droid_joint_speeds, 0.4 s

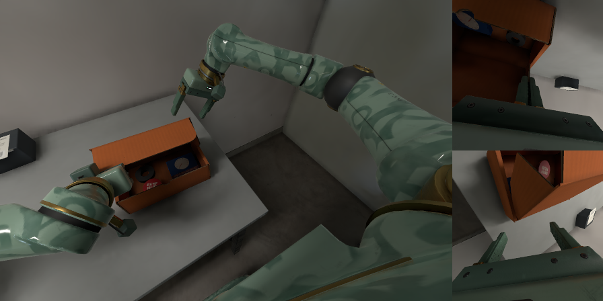R joints 86 42 -69 88 120 -85 65, 596 -151 161, 15 52 -84, -6 85 52, 88. L joints 98 31 -105 134 66 -118 149, 494 98 146, 79 0 -61, -3 100 -3, 3. Torso joints 252. Base. Camera 170 -38 500, 55 -31 -77, -49 -87 0

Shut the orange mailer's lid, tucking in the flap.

[-0.16, -0.15, -0.05, 0.06, -0.05, 0.16, 0.13, 0.09, 0.00, 0.00, 0.00, 0.00, 0.00, 0.00, 0.00, 0.95, 0.000, 0.000, 0.000, 0.000]
